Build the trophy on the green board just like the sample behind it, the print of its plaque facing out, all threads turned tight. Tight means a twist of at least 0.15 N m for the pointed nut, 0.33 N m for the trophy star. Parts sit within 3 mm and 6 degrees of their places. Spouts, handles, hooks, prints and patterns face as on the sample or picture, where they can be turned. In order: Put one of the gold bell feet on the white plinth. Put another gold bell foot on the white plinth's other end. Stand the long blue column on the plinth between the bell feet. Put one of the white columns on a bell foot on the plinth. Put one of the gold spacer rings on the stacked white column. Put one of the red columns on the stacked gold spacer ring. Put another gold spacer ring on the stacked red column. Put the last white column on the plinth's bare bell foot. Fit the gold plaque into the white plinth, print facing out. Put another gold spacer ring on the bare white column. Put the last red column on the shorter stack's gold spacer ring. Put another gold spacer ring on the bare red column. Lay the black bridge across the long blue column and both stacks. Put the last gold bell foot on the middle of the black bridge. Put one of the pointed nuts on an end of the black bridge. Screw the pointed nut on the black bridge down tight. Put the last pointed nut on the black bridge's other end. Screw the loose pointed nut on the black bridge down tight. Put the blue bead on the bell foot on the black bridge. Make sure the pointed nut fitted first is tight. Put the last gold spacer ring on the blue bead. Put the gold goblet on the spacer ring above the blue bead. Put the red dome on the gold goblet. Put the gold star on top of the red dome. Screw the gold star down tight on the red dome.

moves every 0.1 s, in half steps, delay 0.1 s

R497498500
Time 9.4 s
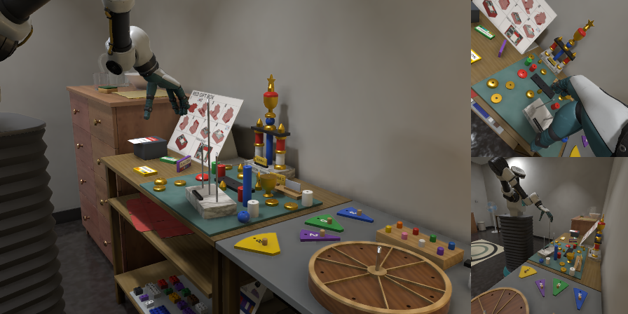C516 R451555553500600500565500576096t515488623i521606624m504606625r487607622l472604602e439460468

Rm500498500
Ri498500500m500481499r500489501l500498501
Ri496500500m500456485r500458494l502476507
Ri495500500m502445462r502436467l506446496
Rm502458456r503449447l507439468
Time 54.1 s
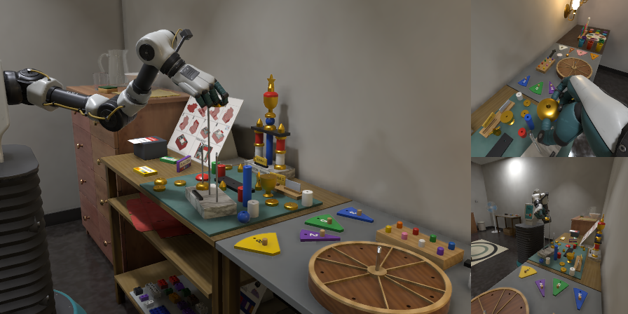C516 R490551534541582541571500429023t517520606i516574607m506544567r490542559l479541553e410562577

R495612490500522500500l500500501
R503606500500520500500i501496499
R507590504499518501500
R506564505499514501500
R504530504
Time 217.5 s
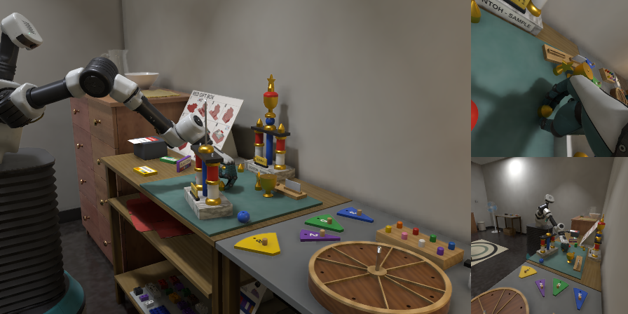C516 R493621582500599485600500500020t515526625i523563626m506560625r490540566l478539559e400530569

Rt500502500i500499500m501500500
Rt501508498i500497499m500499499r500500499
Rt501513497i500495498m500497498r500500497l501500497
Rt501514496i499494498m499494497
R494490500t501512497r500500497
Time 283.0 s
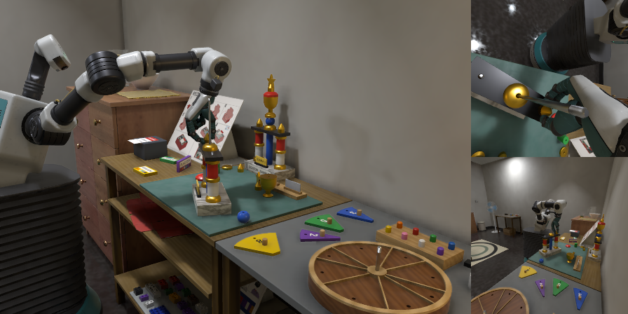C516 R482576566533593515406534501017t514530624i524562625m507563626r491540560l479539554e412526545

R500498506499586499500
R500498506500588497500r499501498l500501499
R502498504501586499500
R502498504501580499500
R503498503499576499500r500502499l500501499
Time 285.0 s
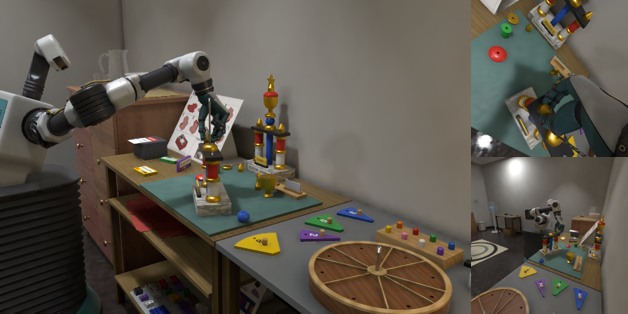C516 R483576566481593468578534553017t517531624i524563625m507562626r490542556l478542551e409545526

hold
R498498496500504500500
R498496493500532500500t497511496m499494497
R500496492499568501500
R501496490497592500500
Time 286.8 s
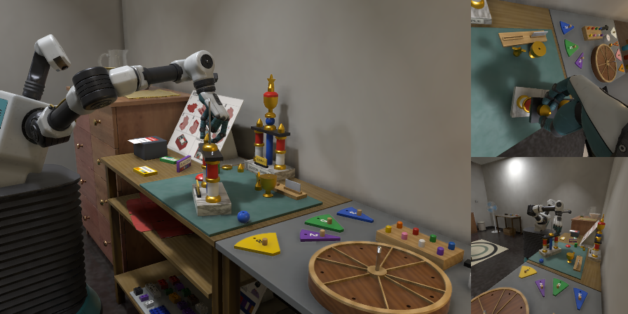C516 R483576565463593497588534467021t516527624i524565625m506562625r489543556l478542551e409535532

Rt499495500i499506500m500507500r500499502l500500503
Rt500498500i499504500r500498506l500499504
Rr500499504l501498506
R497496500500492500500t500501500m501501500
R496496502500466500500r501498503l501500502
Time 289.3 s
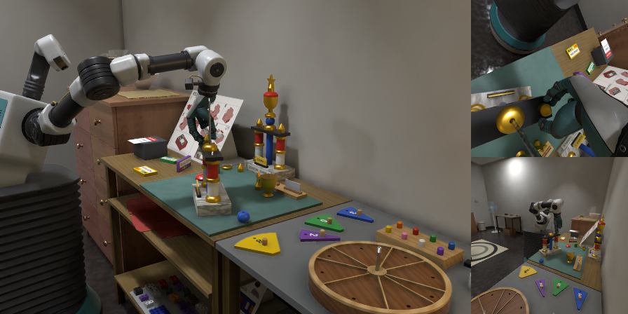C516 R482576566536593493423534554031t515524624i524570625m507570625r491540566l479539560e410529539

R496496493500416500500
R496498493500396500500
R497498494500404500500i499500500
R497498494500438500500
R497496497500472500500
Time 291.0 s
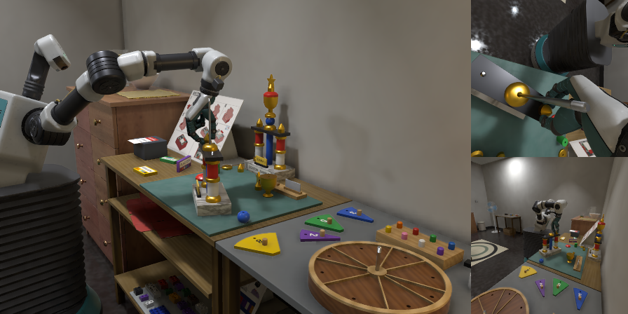C516 R482576566531593519406533490018t516531624i524564625m507564625r491540565l479539559e413525547

Rr500500497l501501497
Rr500500497l501501497
R497496500501502499500t500509498i500496499m500493498
R496496502500520497500t500506498i500497499m500494498r499500497l500500498
R496498504500544497500t500507498r499500497l500500498
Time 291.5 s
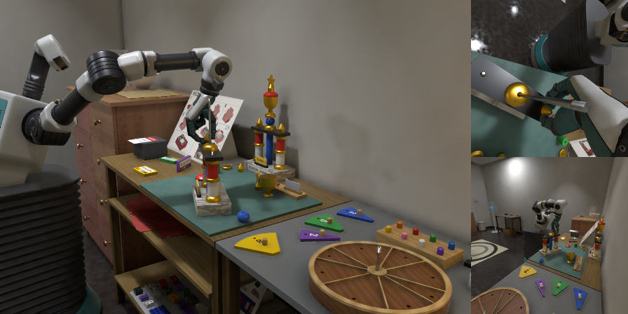C516 R482576566532593518406534494017t515531624i524564625m506564625r491540560l479540554e412526547

R496498504500568500500t500508498i499496499l500500498
R497498506500582500500t500510497i499495499m500493497r500501498l500501498
R499498507500588500500m500492497
R500498506500586497500t501510497l500501499
R502498504501582499500r500501499l500501499
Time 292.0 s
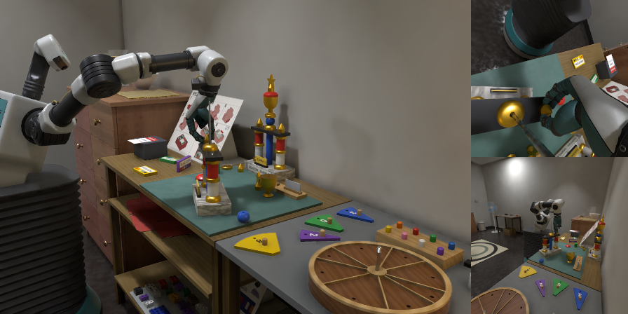C516 R482576566536593494421534551017t516531624i524564625m506564625r490541557l479541552e410528540

R502498504501578499500
R503498503500574500500
R503498503499570499500t499510497i499494498r500502499
R503498503499568499500
R503498500500568497500
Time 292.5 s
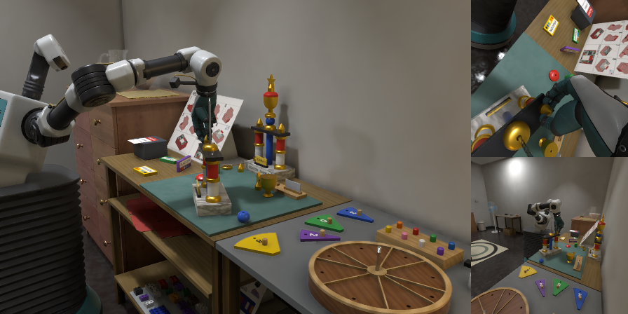C516 R482576567526593474465534587017t516531624i524564625m506563625r490543556l478541551e408534532

R503498500500570497500
R504498498499570499500
R506498500499574499500
R506498497499578499500
R506498497499584499500
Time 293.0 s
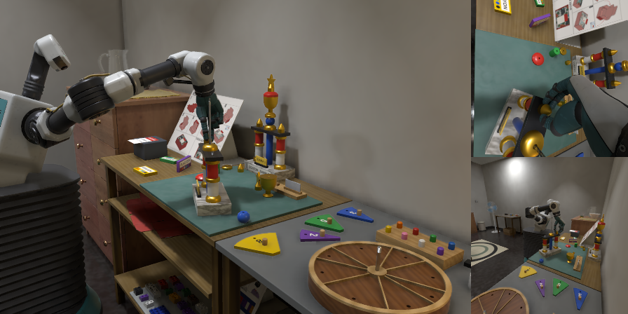C516 R483576567507593464521534592017t516531624i524564625m506563625r490543556l478541551e408543526

R505498494499590499500
R505496494499596499500
R505496494499596499500
R503496494499568499500
R500496494499532499500
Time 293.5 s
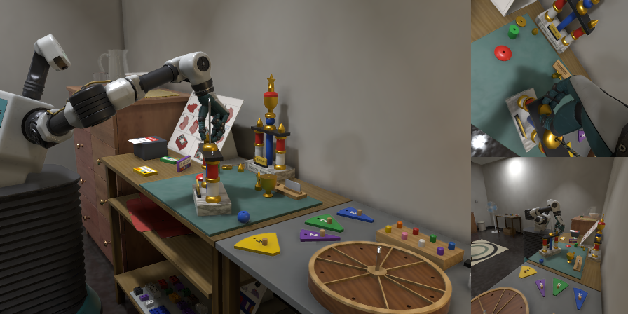C516 R483576567481593468576534555017t517531624i524564625m506562625r490543556l478541551e409545526

hold
hold
R500498494497538500500
R500498492497576500500t497511497i499495499m500495498
R501496490497598500500
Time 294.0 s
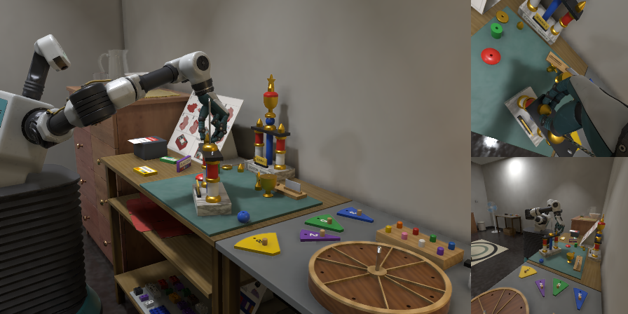C516 R483576566474593474588534533017t517531624i524564625m506562625r490543556l478541551e409543527

R500496489500598500500
R498496490500594500500
R498496490497582500500
R497496492497554500500
hold
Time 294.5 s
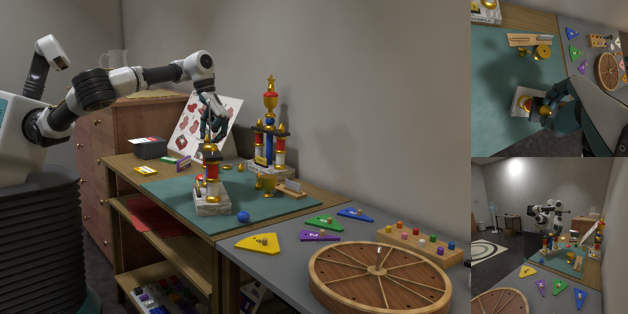C516 R483576566463593496589534471017t515530624i524563625m507562625r490543556l478541551e409536532

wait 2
Rt500506498i500498499m500498499
Rt499500500i500500501m500499500
Rt500498500i500502500m500502500
Rt500496500i500504500m500505500
Rt500496500i500505500m500506500
Ri500503500
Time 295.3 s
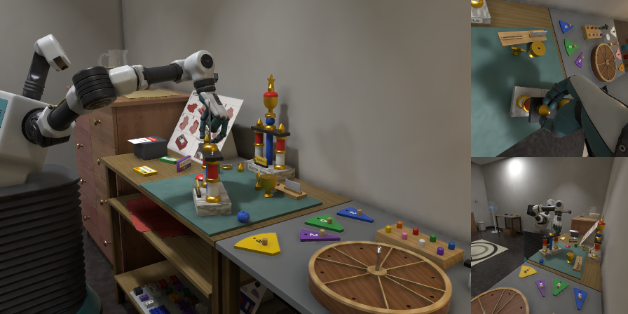C516 R483576565463593497588534467023t515527624i524566625m507565625r490543556l478541551e409535532

Ri500502500m500503500r500499502l501498502
Rm500502500l501498503
R496496502500486500500i500501500r500498506l500499505
R497496503500460500500i500501500r500500504l500499504
R496496504500430500500r500500504l500500503
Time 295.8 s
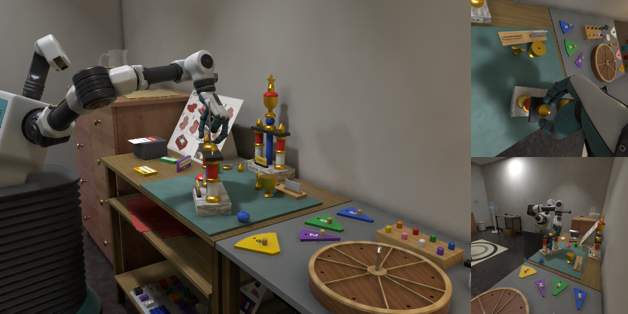C516 R483576565463593495590534472029t515524624i524568625m507569625r490541560l479540555e409535532

R495496506500404500500r499500503l501499502
R493496507500388500500l500500502
R493496507500384500500i500501500r500500502
R492498506500382500500r500500502l500500502
R490498505500382500500
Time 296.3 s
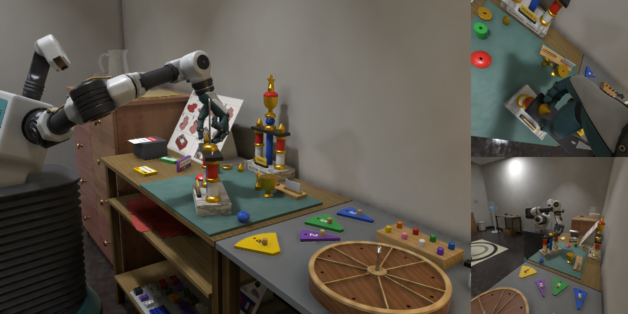C516 R483576566479593469580535548030t515524624i524569625m507569625r490541564l478539558e409544526

R490496502500384500500r500499501
R489496500500386500500r500499501
R489496498500388500500
R489498498501392501500
R490496496501394501500
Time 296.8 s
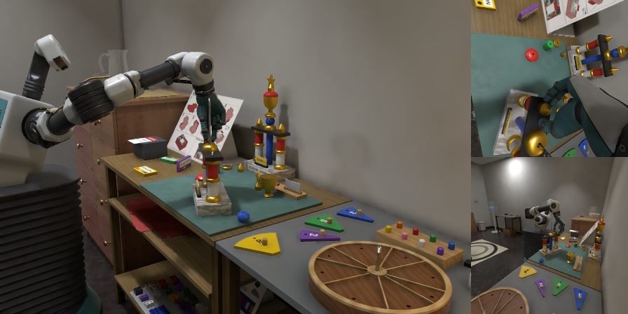C516 R483576566513593465506535594030t515524624i524570625m507569625r490540566l478539560e408539528

R491496497500398500500
R493496496501396499500
R491498495500394500500
R493496493500408500500
R494496497500446500500
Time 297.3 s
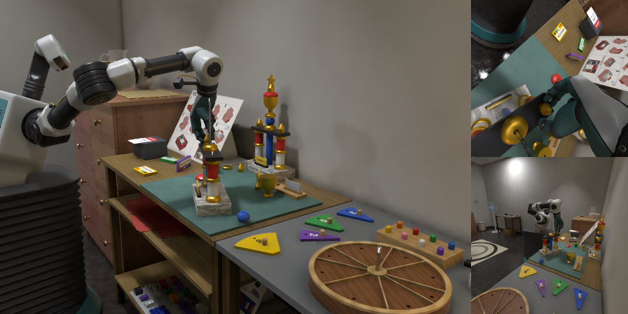C516 R482576566535593488432534565030t515524624i524570625m507569625r490540566l478539560e409529538

hold
hold
hold
R496498496500458500500
R496498493500416500500
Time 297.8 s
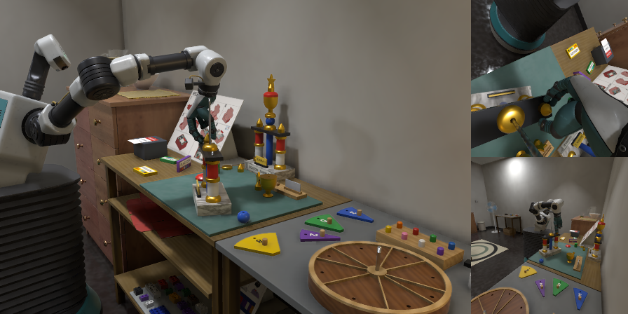C516 R482576566536593494422534553030t515524624i524570625m507569625r490540566l478539560e410528540

R496496493500396500500
R497496494500404500500
R497496497500436500500
R496496499500472500500
R496498499500494500500
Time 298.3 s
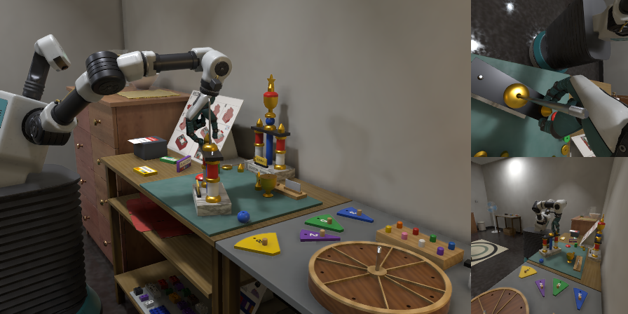C516 R482576566532593519406534491030t515524624i524570625m507569625r490540566l478539560e412525547

R496498499
hold
Rt500505500i500497500m500496500
hold
Ri500496500m500496500
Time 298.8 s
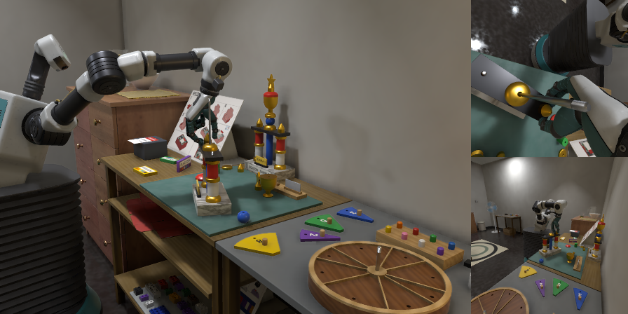C516 R482576566531593519406534490024t515528624i524568625m507566625r490540566l478539560e412526547

Rt500504500i500496500m500496500
Rt500504500m500496500
Ri500496500m500501500
Rt500499500i500496500
Rt500501499i500501500m500499499
Rt500506498i499499499m499496499r500500499l500500499
Rt501510498i499497499m499494499r500500497l501500497
Rt500508498
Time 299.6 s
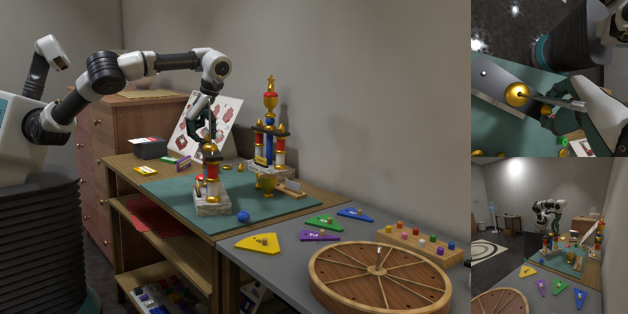C516 R482576566531593519406534490018t515531624i524564625m506565625r490540566l478539559e412526547

Rt501508498i499496499r500500497l501501497
R496498502500510500500m500495498r500500497l501501497
R496498502500532500500
R496498504501556499500t500508498r500500497l500500498
R496498504500576497500r500501497l500500498
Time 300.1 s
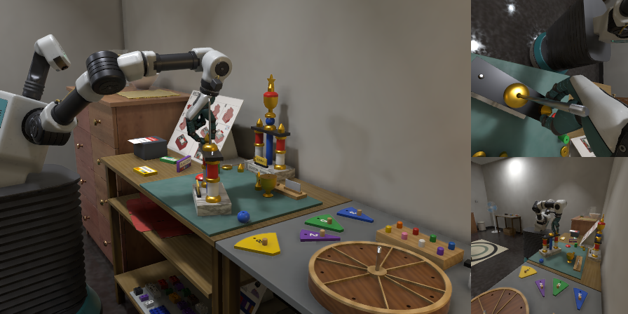C516 R482576566534593514406534502017t515531624i523563625m506564625r490540561l479540555e412526545

R497498506499586499500t500509497m500495498l500500498
R499498507500586500500t501510497i500496499m500494498r500501498l500501498
R500498506500582500500t501511497i499495499m500493498r500501498
R500498506501578499500l500501499
R500498503501574499500t500511497i499494498l500501499
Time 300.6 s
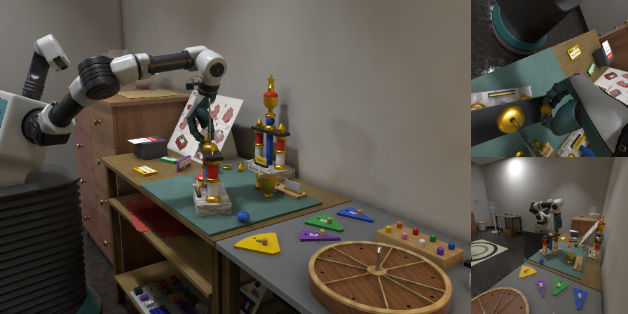C516 R482576566536593491425534557017t515532624i524564625m506564625r490541558l479541552e410529539

R502498504501570499500r499501499
R503498503499570499500m500493497
R503498503499568499500
R504498501499568499500
R503498500500568500500
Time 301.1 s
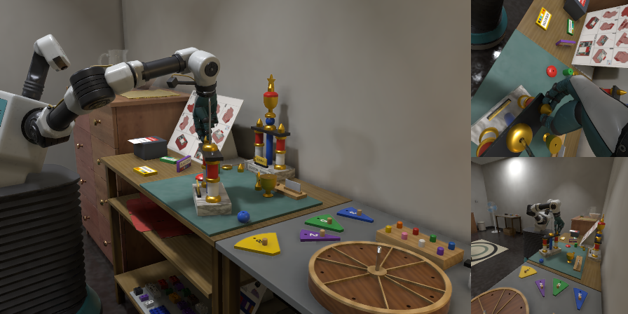C516 R482576567523593471476534591016t516532624i524564625m506563625r490542556l478542551e408537530

R503498500499572499500
R504498498499576499500
R504498498499580499500
R506498497499586499500
R506498497499592499500
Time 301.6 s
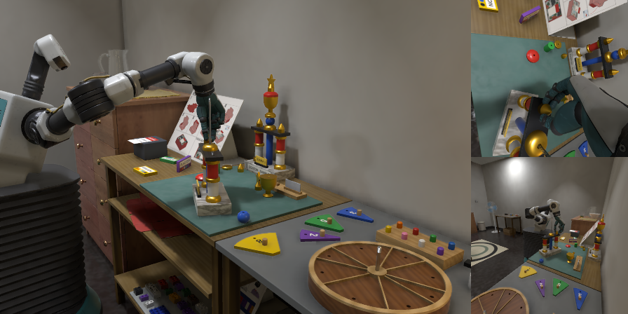C516 R483576567502593463534534588016t516532624i524564625m506563625r490542556l478542551e409544526

R505498494499598499500
R504496493499584499500
R503496494499550499500t498511497m500495498r500501499
hold
hold
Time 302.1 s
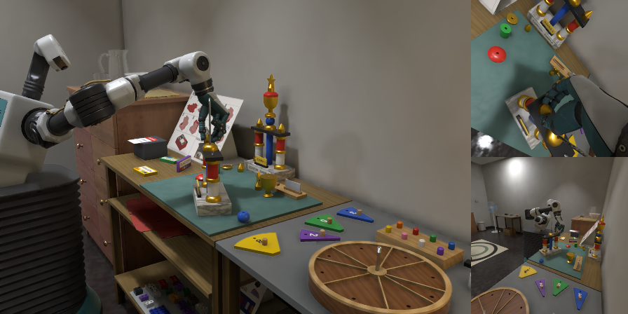C516 R483576567480593469578534552016t516531624i524563625m506562625r490543556l478542551e409545526

hold
R498498493497536500500
R501498490499574501500
R501496490499598501500
R500496489497600500500
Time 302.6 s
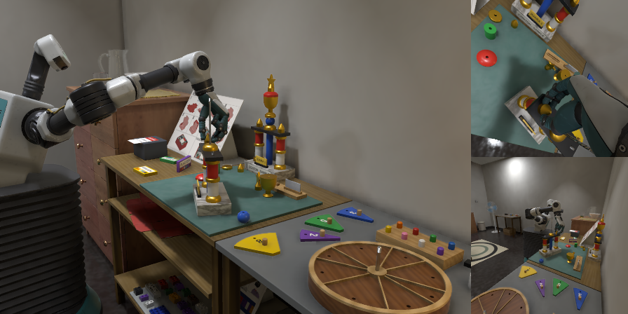C516 R483576566471593476590535526016t515531624i524563625m506563625r490543556l478542551e409541528

R498496487497594500500
R497496489497582500500
R497496492497552500500
hold
R496496493
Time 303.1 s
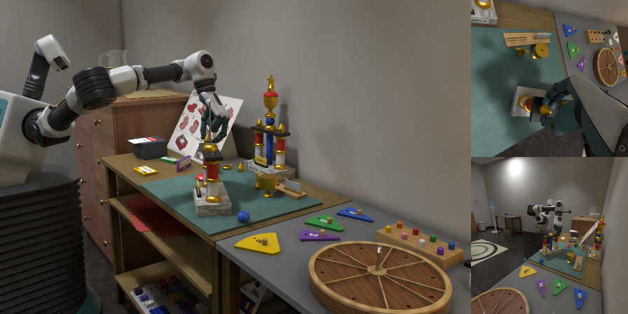C516 R483576566463593497588534468016t515531624i524563624m506562625r490543556l478542551e409534533

hold
hold
R497496494t499506498i499498500m500498499
R498496496500496500500t499500500i500499500m499500500
R498496496500474500500t500498500i500502500m500502500
R497496500499446501500t500496500i500504500m500505500
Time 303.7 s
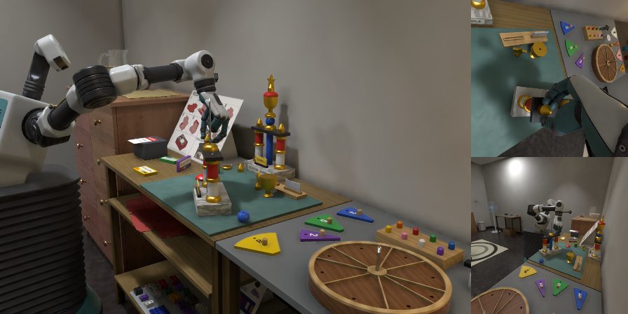C516 R483576566463593497589534469018t515529624i524563625m505562625r490543556l478542551e409535532

R494496503497416500500t500495499i500507500m501506500r500499502l500499501
R495496506499396499500t500495500m500505501r501497503l501497503
R492496506500384500500t500497500i500502500r500498506l501498505
R492496506500382500500m500502500r500499504
R490496505500382500500i499500501l500500502
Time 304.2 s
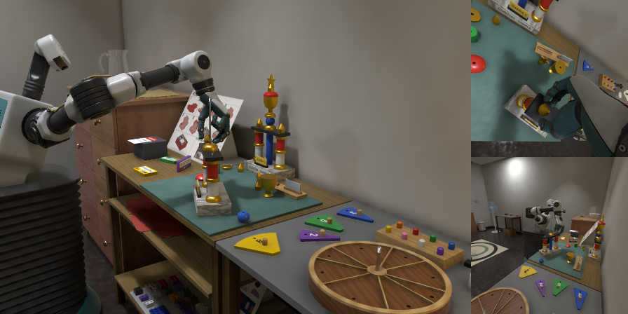C516 R483576566476593471585535540030t515524624i524569625m506569625r490540560l479539555e409543527

R489496503500382500500r500500502l500500502
R489496500500384500500r500500502
R489498500500388500500r500500502
R490498499500392500500r500500502l501500502
R490498499500394500500i501501500r500500502
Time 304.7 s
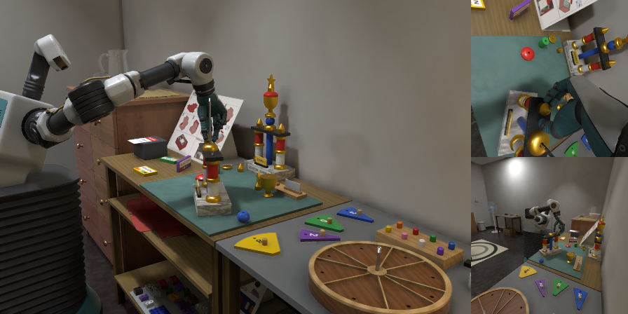C516 R483576567510593464515535593031t515523624i523569625m506570625r490541563l478539557e408540528

R490496496500394500500r500500502
R491496495500396500500i501502500l500500501
R493498493500396500500
R493498493500398500500
R494498497500426500500
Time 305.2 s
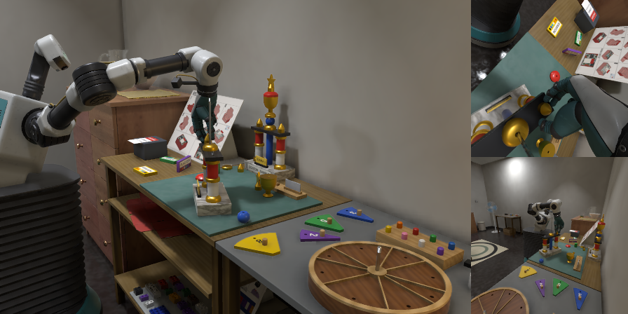C516 R483576566534593484438535570031t515523624i524570625m506570625r490541566l479539559e409530538

R496496499
R496496499500492500500
Ri500501500
hold
R496498499500482500500
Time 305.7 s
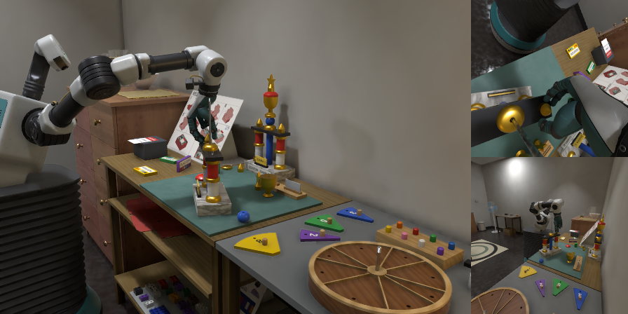C516 R483576566536593493423534553031t515523624i524570625m506570625r490541566l479539559e410528540

R496498496500442500500
R496498493500410500500i499500500
R497498494500400500500
R497496494500416500500
R498496496500450500500
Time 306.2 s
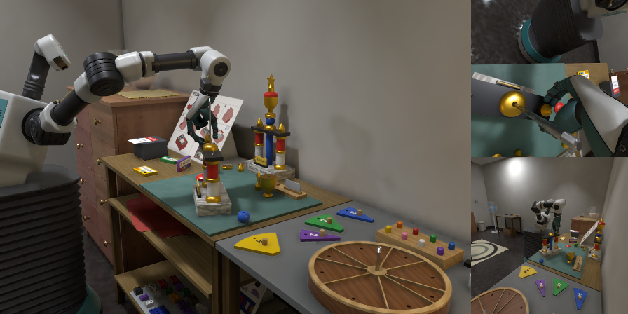C516 R482576566534593514406534503031t515523624i523570625m506570625r490541566l479539559e412526547

Ri501500500
hold
hold
Rt500505500i500496500m500496500
hold
